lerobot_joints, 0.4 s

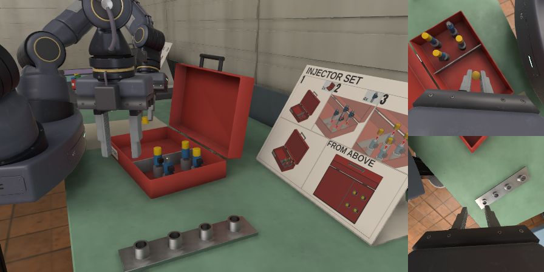R joints 23 3 10 127 -28 49 -70, 310 -309 182, -1 -1 -100, 96 -27 0, 40. L joints 32 43 53 122 -42 44 -56, 346 66 133, -12 -40 -91, -96 27 0, 18. Torso joints 568. Base. Camera 364 -840 382, 15 93 -33, 99 -17 -1
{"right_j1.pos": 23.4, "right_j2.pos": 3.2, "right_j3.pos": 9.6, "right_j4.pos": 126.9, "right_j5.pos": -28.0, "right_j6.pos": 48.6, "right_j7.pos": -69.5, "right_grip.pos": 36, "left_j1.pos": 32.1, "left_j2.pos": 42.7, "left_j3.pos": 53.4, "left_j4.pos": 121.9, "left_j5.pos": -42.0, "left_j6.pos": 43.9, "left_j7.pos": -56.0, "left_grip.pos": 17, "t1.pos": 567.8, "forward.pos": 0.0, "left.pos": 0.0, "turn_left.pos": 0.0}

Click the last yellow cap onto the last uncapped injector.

{"right_j1.pos": 23.5, "right_j2.pos": 3.2, "right_j3.pos": 9.6, "right_j4.pos": 126.9, "right_j5.pos": -27.9, "right_j6.pos": 48.6, "right_j7.pos": -69.6, "right_grip.pos": 36, "left_j1.pos": 11.9, "left_j2.pos": 51.9, "left_j3.pos": 47.7, "left_j4.pos": 110.4, "left_j5.pos": -45.2, "left_j6.pos": 43.8, "left_j7.pos": -43.8, "left_grip.pos": 9, "t1.pos": 567.7, "forward.pos": -0.1, "left.pos": -0.1, "turn_left.pos": 0.0}
